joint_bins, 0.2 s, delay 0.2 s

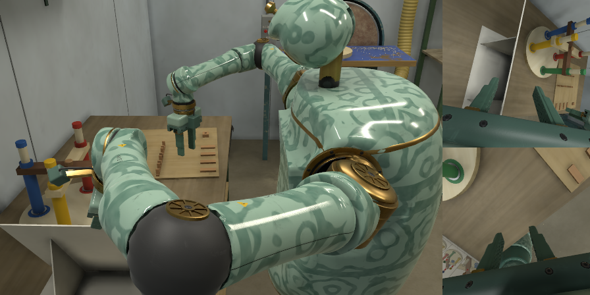R joints 120 75 -121 119 123 -98 100, 380 -376 210, 0 1 -100, -48 -88 -1, 44. L joints 120 49 -109 121 102 -55 98, 471 100 324, 42 -45 -79, 1 -87 50, 60. Torso joints 388. Base. Camera 192 728 769, 7 -89 -45, -100 -6 -2

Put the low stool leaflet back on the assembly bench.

128 125 128 129 129 128 131 103 127 131 128 128 129 129 124 139 128 128 128 128
